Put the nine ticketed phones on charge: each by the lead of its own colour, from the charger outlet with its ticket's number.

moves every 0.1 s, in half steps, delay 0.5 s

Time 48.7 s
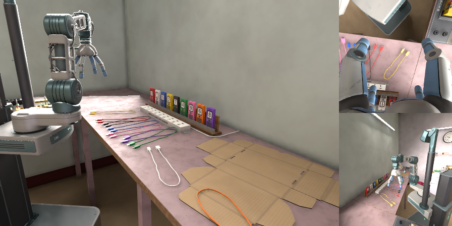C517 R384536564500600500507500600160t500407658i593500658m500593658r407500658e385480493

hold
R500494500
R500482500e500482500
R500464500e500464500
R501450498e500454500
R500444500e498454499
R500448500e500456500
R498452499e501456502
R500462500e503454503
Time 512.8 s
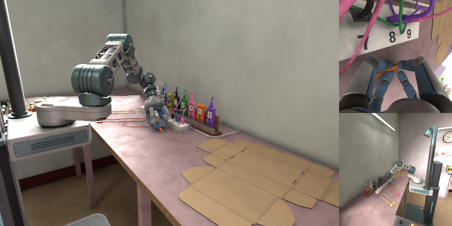C517 R485594511528578444461455419020t500480657i519500656m500519656r481500657e442498506

R484482499505474504500t500503500m500498501r502500501
R483488501503470503500t500501500i499500500m500499500r501500500
R483492501501468502500t500504499i495500498m500495498r505500498
R491496502502480501500t500501500i497500499m500499500r501500500
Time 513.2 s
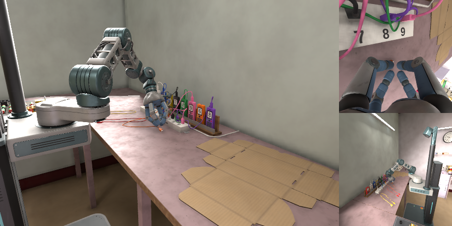C517 R484588510527582449464459416018t500481657i518500656m500519656r483500656e441492500

R498498501t500502499i495500498m500496498r504500498
Rt500499501i501500501m500500501r498500501
Rt500494501i507500501m500505501r493500501
R502502501498504499500t500488500i513500501m500511501r488500501
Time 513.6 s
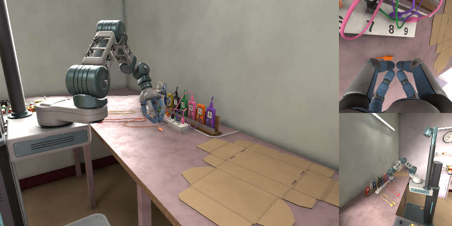C517 R481584510534584458483461409014t500484657i516500658m500517657r484500657e437486492

R506506500497508497500t500490500
R513514500493516494500r493500500
R517520499490522493500
R521522500488526492500
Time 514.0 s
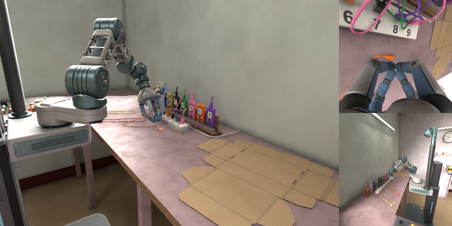C517 R481584510537584461488462408010t500486657i513500657m500515656r486500656e435484490

R521522500488526492500
R515518498489522495500
R509512498493514496500
R504504499497506497500
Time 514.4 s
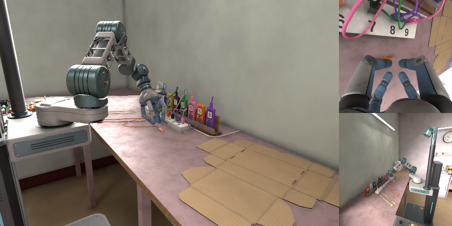C517 R482586510536582455479460411031t500475657i525500657m500525657r475500657e437486493

hold
R500500500500500500500
hold
hold
